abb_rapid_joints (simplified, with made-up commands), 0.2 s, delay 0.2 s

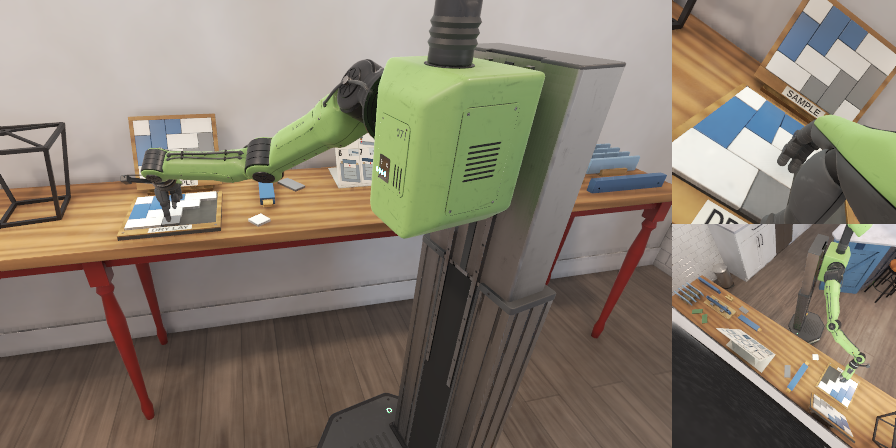R joints 30 46 48 -77 79, 447 -679 52, 1 -5 -100, -21 -98 5, 56, tips 15 11 124, 24 82 125, 7 82 125, -10 41 66. Torso joints 723. Base. Camera 439 467 628, -37 -78 -51, -91 42 2
MoveAbsJ [29.6,45.8,48.3,-77.1,79.0], v10, fine, tool0;
g_MoveTo 55.6;
Set_thumb [15.3,11.3,124.5];
Set_index [24.1,81.6,125.2];
Set_middle [6.7,82.1,125.4];
Set_ring [-10.4,40.5,65.8];
Set_torso [722.6];
Set_base [0.0,0.0,0.0];

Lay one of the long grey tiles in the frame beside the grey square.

MoveAbsJ [24.8,47.0,54.4,-79.8,86.1], v150, fine, tool0;
g_MoveTo 63.5;
Set_thumb [15.3,7.3,124.5];
Set_index [24.1,86.6,125.2];
Set_middle [6.8,86.1,125.4];
Set_ring [-10.4,40.6,66.2];
